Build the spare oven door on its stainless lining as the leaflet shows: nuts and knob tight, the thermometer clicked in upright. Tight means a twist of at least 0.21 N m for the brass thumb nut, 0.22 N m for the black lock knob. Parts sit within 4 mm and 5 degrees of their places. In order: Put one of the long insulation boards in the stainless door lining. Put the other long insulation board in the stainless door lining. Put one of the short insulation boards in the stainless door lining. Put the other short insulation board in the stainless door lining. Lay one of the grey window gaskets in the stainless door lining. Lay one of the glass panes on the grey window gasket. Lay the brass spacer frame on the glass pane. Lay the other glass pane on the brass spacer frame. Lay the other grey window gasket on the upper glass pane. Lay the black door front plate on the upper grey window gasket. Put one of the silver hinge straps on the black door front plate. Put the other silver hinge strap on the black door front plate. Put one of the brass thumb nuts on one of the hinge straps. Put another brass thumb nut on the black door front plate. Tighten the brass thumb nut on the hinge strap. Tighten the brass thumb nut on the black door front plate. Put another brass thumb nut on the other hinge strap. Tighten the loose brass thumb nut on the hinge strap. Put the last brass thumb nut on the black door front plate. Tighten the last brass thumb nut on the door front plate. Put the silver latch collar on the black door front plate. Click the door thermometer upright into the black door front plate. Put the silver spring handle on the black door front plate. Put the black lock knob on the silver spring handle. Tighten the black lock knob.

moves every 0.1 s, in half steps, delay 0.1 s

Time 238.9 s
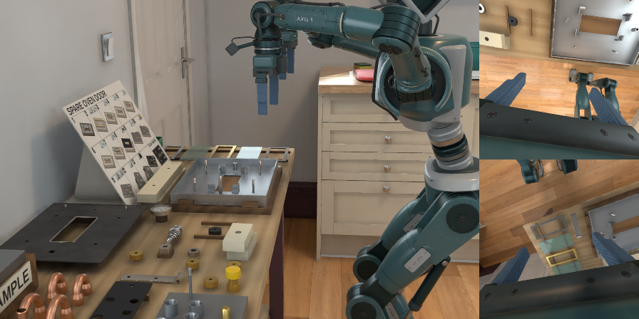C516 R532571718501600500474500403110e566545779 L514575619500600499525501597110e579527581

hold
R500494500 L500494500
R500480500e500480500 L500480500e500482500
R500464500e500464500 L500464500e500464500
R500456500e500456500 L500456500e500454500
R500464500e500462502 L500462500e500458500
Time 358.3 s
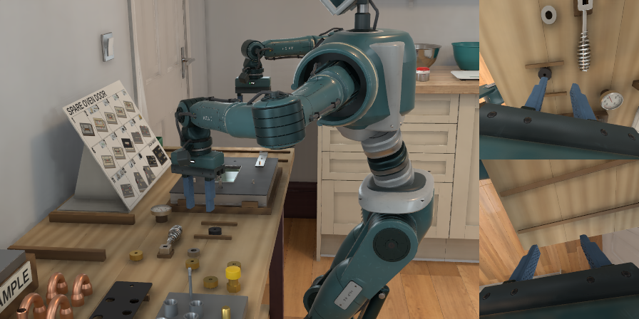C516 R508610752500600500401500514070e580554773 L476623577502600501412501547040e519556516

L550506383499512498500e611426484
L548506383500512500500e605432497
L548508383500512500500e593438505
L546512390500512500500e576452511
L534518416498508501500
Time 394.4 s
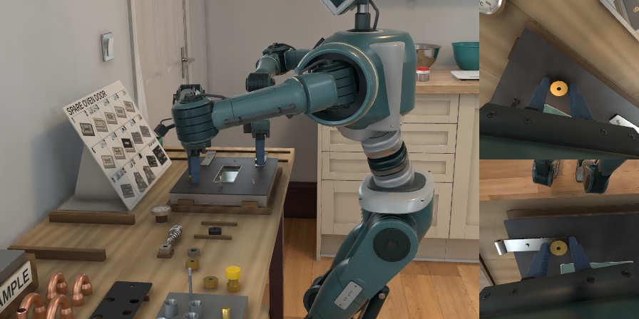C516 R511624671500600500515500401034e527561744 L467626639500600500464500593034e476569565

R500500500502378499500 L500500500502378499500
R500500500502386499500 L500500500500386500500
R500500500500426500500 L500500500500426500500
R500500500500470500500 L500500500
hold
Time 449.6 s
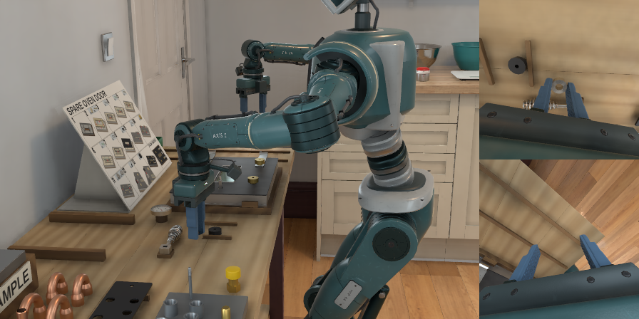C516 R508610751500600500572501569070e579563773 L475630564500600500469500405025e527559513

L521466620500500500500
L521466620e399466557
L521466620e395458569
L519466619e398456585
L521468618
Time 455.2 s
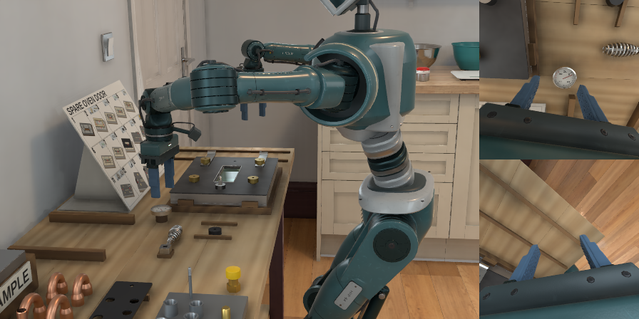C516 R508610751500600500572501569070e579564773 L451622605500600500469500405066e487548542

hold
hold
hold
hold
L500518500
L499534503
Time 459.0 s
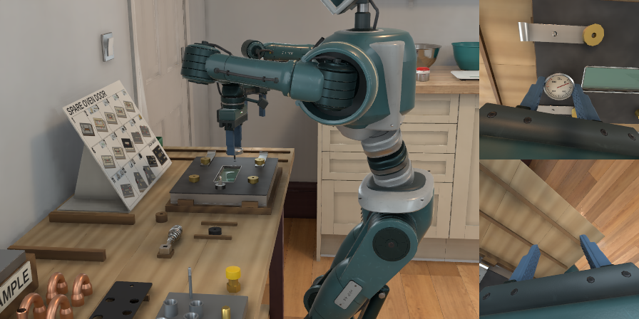C516 R508610751500600500572501569070e579563773 L492620685500600500469500405048e476546614

L499502498
L500506500
L503508501
L503510501
L500512500
L500512500
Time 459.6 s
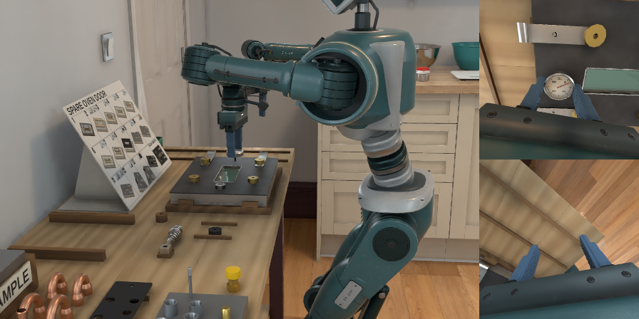C516 R508610751500600500572501569070e579563773 L492622685500600500469500405048e476547615

L500512500
L500514500
L500514500
L500514500
L500518500
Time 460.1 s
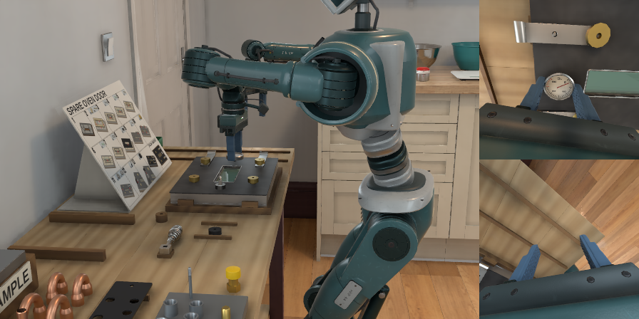C516 R508610751500600500572501569070e579563773 L492624685500600500469500405048e476549615

L500520500
L500518500
hold
hold
L500506500e501496504
L500498500
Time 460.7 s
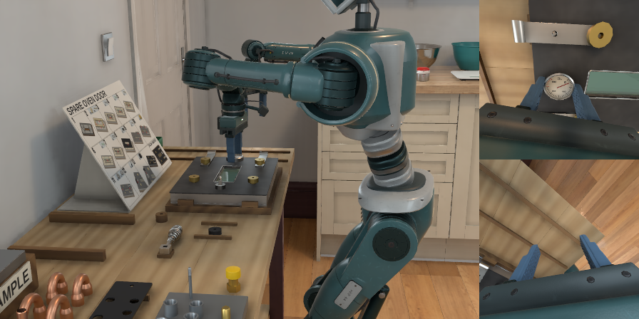C516 R508610751500600500572501569070e579563773 L492625685500600500469500405048e476549615

hold
L502496499
hold
hold
hold
L500500500
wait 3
L500500500500500500514
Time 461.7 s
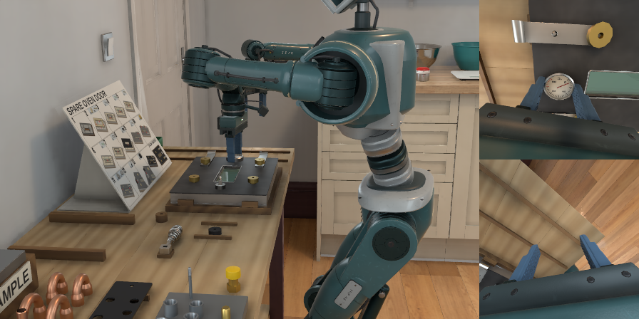C516 R508610751500600500572501569070e579563773 L492625685500600500469500405048e476549615

L500500500500500500513
hold
hold
L500498500
L500490500
L501474496
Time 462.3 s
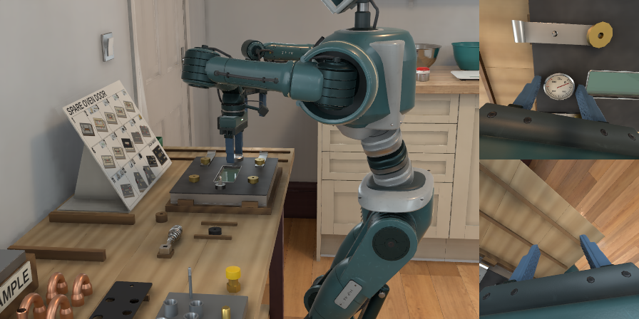C516 R508610751500600500572501569070e579563773 L492625685500600500469500405061e476549615

L498446488500496500500
L491434469500488500500
L484448436500476500500e487462434
L475474405500464500479e484472406
L470494385500458500500e486484388
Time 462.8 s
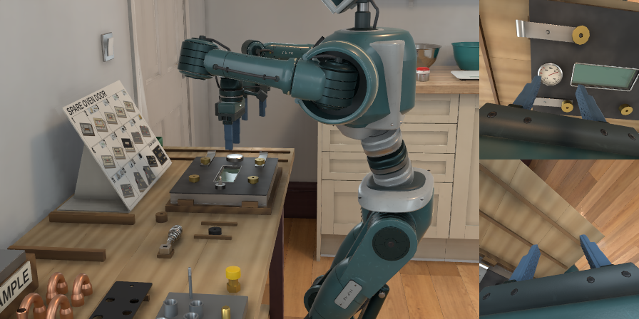C516 R508610751500600499572501569070e579563773 L491613678500600500478500403061e475542607

L467508378500454500500e493492377
L469514375498452501500e501498377
L467514378500452500500e512504377
L467512378499454498500e522506377
L469514375499454498500
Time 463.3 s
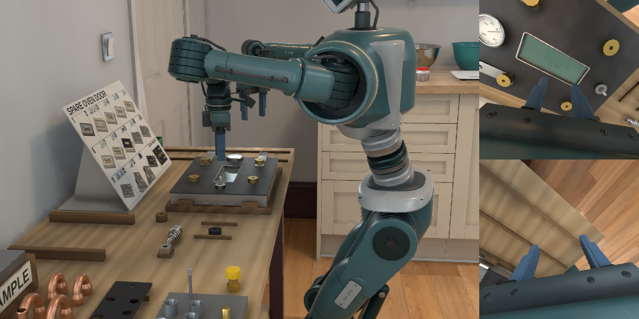C516 R508610751500600499572501569070e579563773 L484614651500600500514500401040e474539575

L469512377498454501500
L467512378498454501500
L467512378498454501500
L467514378499454498500e573524394
L467512378500454500500e578524409
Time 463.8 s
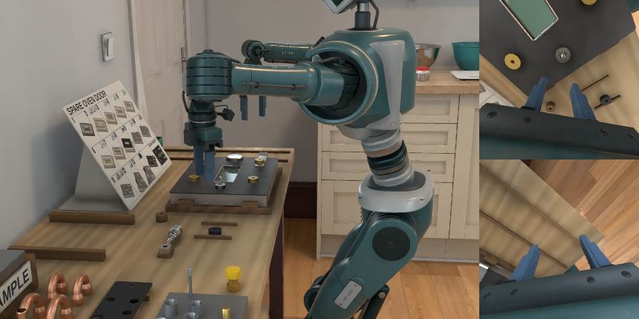C516 R508610751500600499572501569070e579563773 L474617615500600500557500418040e486545543

L467512378500454500500e583524417
L468512380498454501500
L468512380498454501500
L467512378498454501500
L467512378500454500500
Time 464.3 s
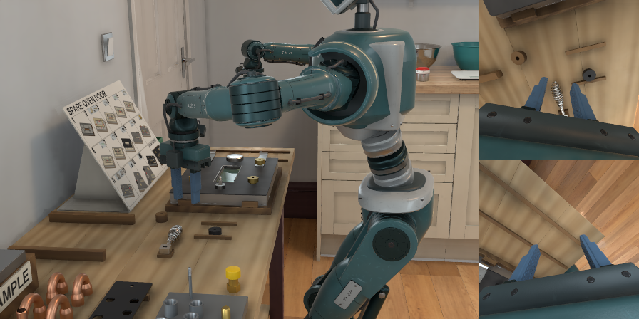C516 R508610751500600499572501569070e579563773 L466621583500600501585500448040e508552522

L466514380500454500500
L471518396500460500500
L480526424497472499500
L487524458498484501500
L494514483
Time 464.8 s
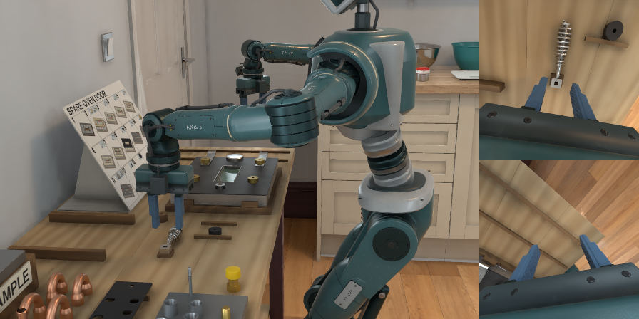C516 R508610751500600499572501569070e579563773 L460625557500600501598500480040e521558516

hold
hold
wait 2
L498500501
L499500503
hold
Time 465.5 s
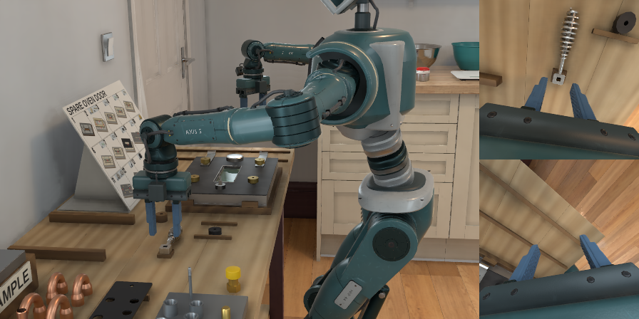C516 R508610751500600500572501569070e579563773 L459627553500600500599500485040e522558515

hold
hold
L499518498500496500500
L499536496500492500500
L499542496
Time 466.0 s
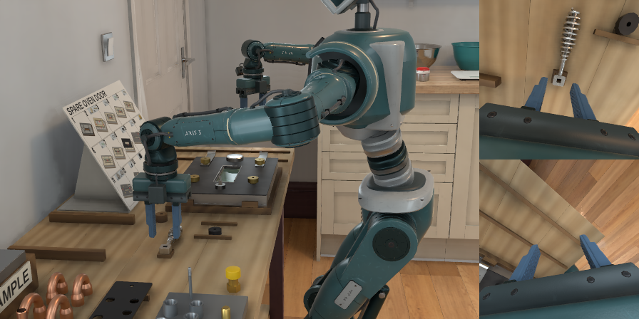C516 R508610751500600500572501569070e579563773 L458629553500600500599500487040e521558516

L500536500500498500471
L501520502
L500508500
hold
hold
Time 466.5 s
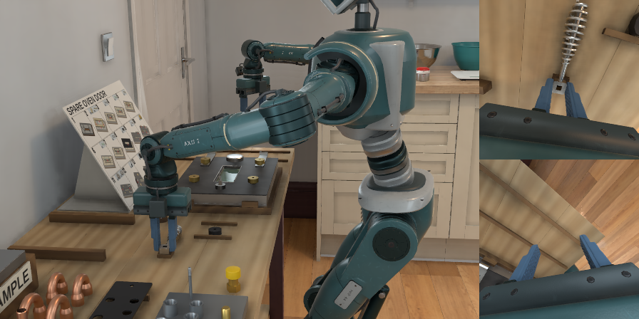C516 R508610751500600500572501569070e579563773 L458635553500600500599500488022e519558516

hold
L501496502
L506480517500510500500
L514460540500526500500
L527454575500548500500
L539456603500564500500
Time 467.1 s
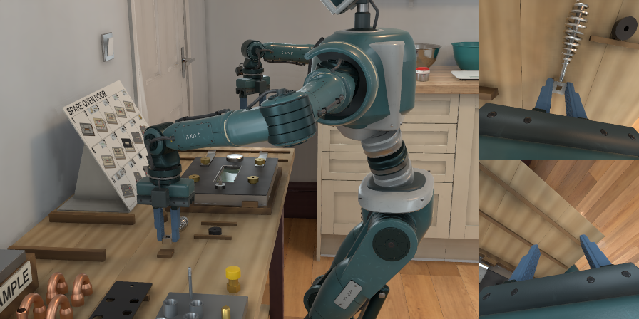C516 R508610751500600500572501569070e579563773 L460632556500600500598500480021e519557516

L545462620500574500500
L545464622499576498500e441472531
L545464622501578497500e429462544
L545464622501578497500e423458553
L545466622500576500500e418460567
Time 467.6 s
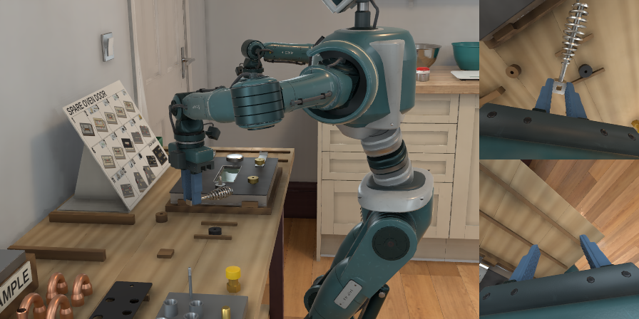C516 R508610751500600500572501569070e579563773 L471620589500600499561499421021e507552523

L545466622500576500500e416458581
L545468622501576497500e419456595
L543474614501572497500e429462604
L533490588502556499500
L521510558502536499500
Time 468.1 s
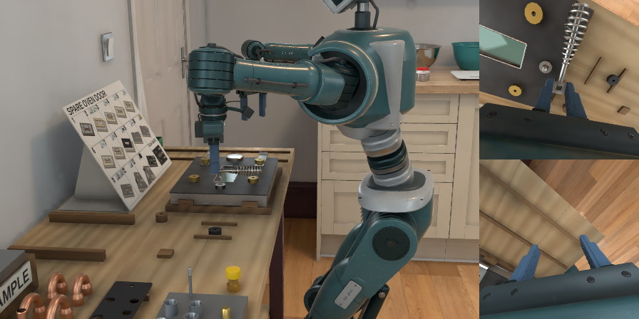C516 R508610751500600500572500569070e579563773 L482613618500600499504499400021e486541545

L509518526502516499500
L501516508
hold
L500502500
hold
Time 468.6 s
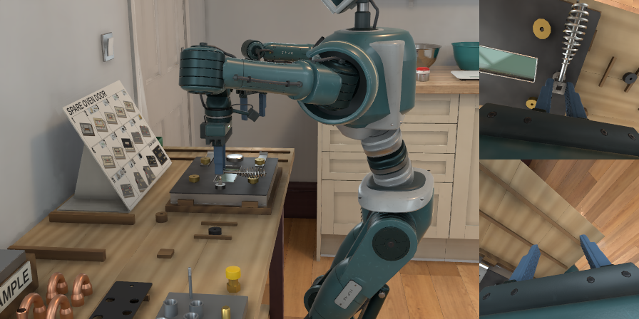C516 R508610751500600500572501569070e579563773 L484616625500600500487500401021e481541553

hold
L500502500
L500504500499502498500
L500508500
L500510500
L500510500
L500510500
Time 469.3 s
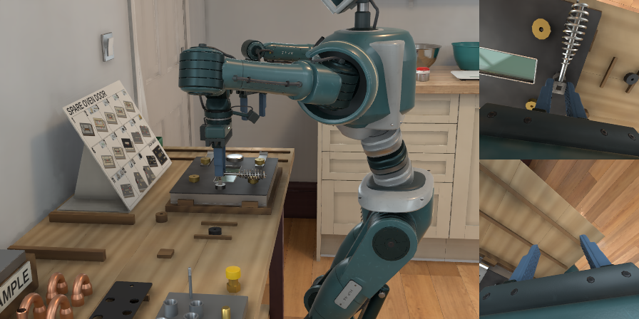C516 R508610751500600500572501569070e579563773 L484617626500600500486500401021e481542554

L500512500
L500512500
L500510500
L500510500
L500512500
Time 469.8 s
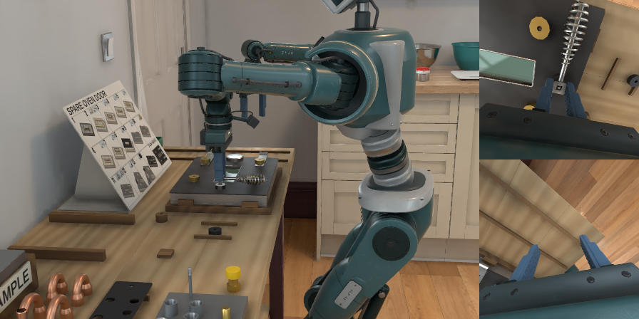C516 R508610751500600500572501569070e579563773 L484620625500600500486500401021e480543554

L500512500
L500510500
L500506500
L500504500
hold
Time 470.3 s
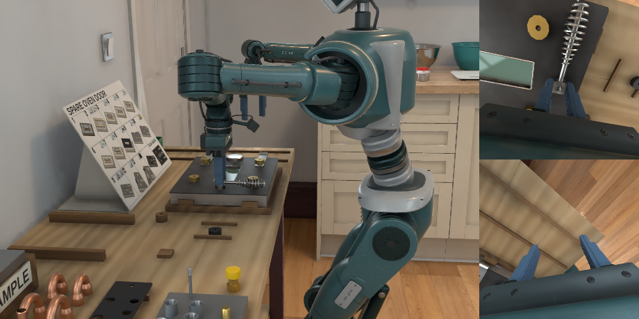C516 R508610751500600500572501569070e579563773 L484623625500600500486500401021e480545555

hold
L500500500
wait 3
L500500500500500500514
L500500500500500500513
hold
hold
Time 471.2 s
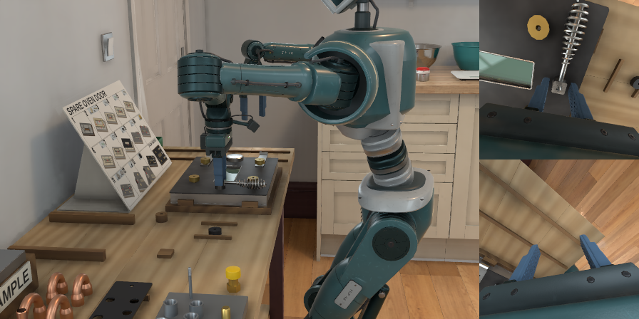C516 R508610751500600500572501569070e579563773 L484623625500600500486500401034e480545555

L500496500
L500478500
L501460496500496500500
L500462477500478500500
L497476450500452500500
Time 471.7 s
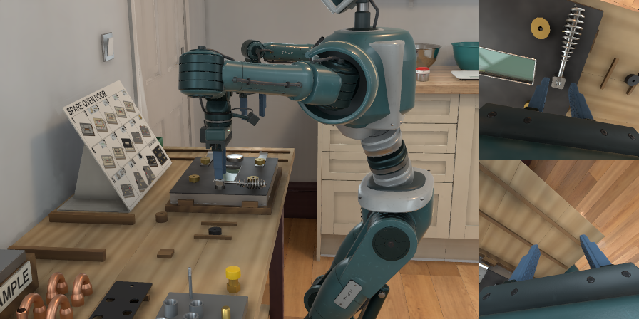C516 R508610751500600499572501569070e579563773 L485617625500600500489500401034e480543553

L495498419500422500500
L495516396500400500508e573526396
L495526385500390500500e590532396
L495528385500388500500
L493530386500388500500
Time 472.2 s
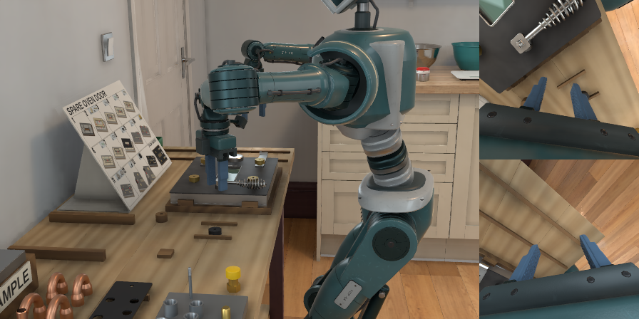C516 R508610751500600499572501569070e579563773 L483619601501600500564500423042e496547532

L495532389500394500500
L496536417500418500500
L498538446498446501500
L498526475498474501500
hold
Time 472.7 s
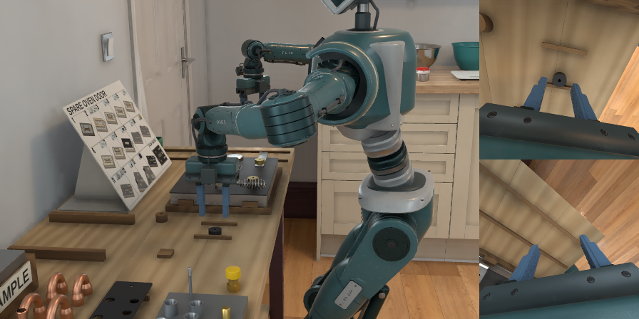C516 R508610751500600499572501569070e579564773 L483628579500600500599500485042e519557516

hold
hold
L500518500
L502536499
L502542499
L502536499500500500476
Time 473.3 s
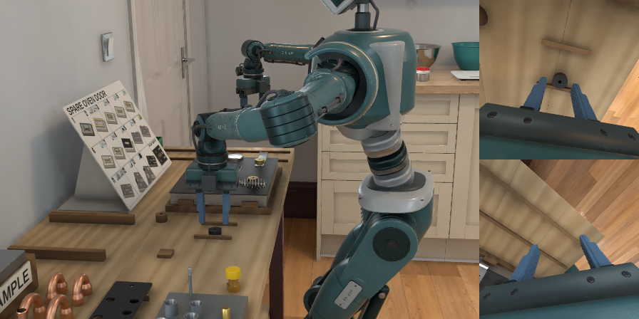C516 R508610751500600500572501569070e579564773 L483632579500600500599500486042e519558516

L500522500
hold
L500502500
hold
hold
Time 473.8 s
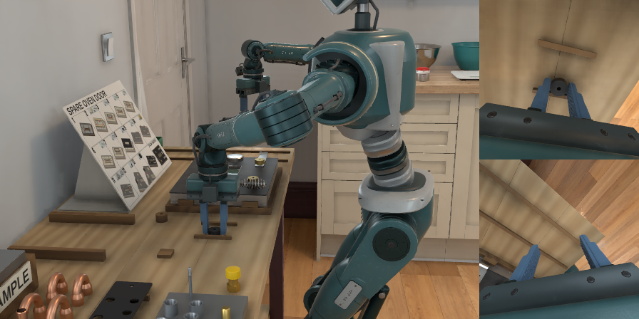C516 R508610751500600500572501569070e579564773 L483637579500600500599500486029e518558517

hold
L500500500
L501496502500496500500
L502478512500478500500
L500460525500456500500
L501456544500426500500
L501462557502402499500
L501468563502390499500
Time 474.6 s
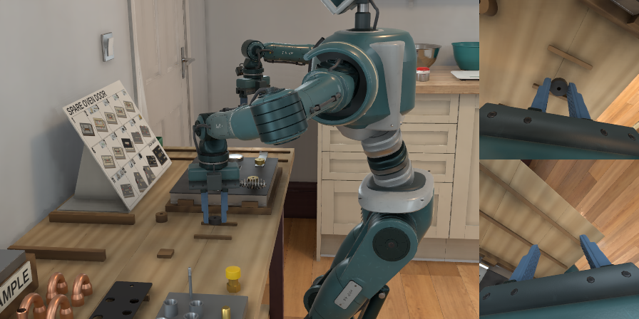C516 R508610751500600500572501569070e579564773 L483631584500600500599500517029e514556519

L502470565502388499500
L504472566502386499500e436478548
L504472564502386499500e440474551
L502470565502386499500e443474550
L502470565502388499500e446480557
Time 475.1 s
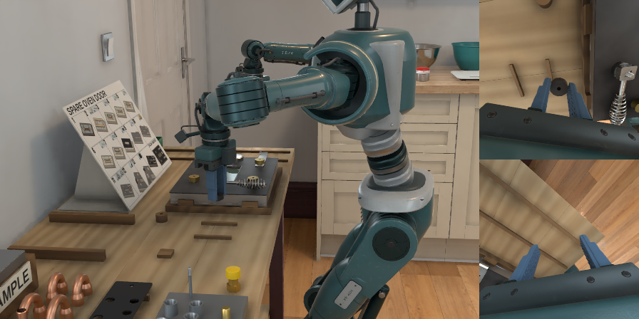C516 R508610751500600500572501569070e579563773 L483623601500600500539500592029e498551529

L502472565502386499500e449480560
L502472565501386502500e452480562
L502470565501388502500e457478558
L502474561503394501500e464482560
L500488549502416499500e473490544
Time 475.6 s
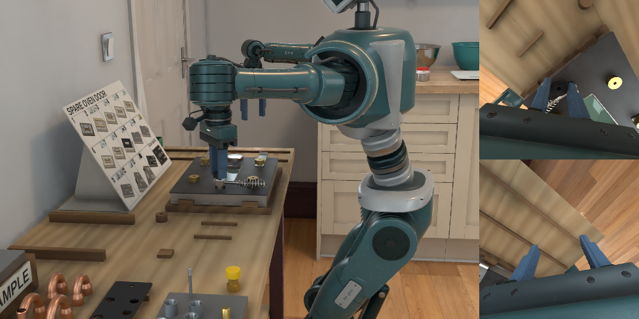C516 R508610751500600500572501569070e579563773 L484615618499600499442500582029e485545545

L501504532502442499500e482496534
L502514516502468499500
L500512506
L500508500
hold
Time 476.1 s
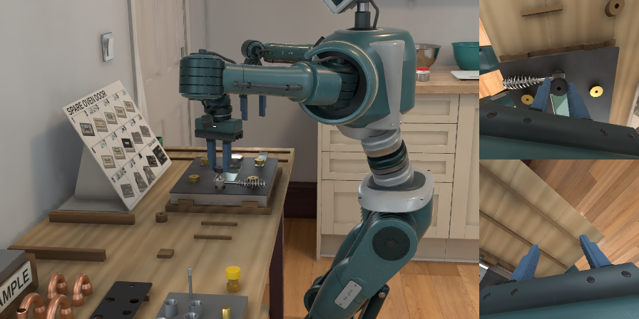C516 R508610751500600500572501569070e579563773 L484615626500600500412500547029e481544552

hold
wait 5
L499502498
L499506496
L499510496
L499512498
